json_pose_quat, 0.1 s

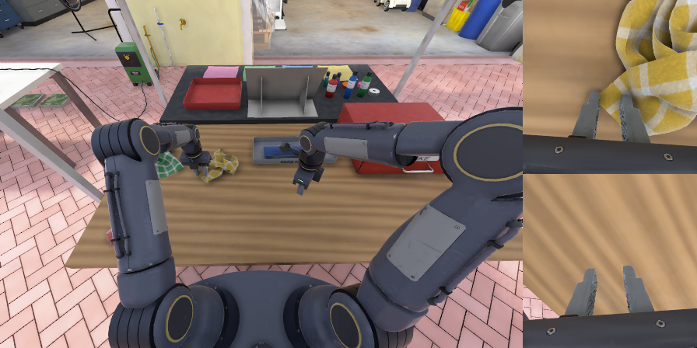R 425 -142 141, 0 0 -100, 87 -50 1, 29. L 588 268 18, 0 0 -100, -5 -100 0, 22. Base. Head 0 52. Camera 49 0 693, 62 0 -78, 0 -100 0
{"right": {"position": [0.425, -0.142, 0.141], "rotation": [0.002, 0.866, 0.500, 0.001], "gripper": 0.029}, "left": {"position": [0.588, 0.268, 0.018], "rotation": [0.002, -1.000, 0.024, 0.002], "gripper": 0.022}, "base": [0.000, 0.000, 0.000], "head": [-0.001, 0.900]}

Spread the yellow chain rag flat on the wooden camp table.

{"right": {"position": [0.425, -0.142, 0.142]}, "left": {"position": [0.588, 0.267, 0.015]}}
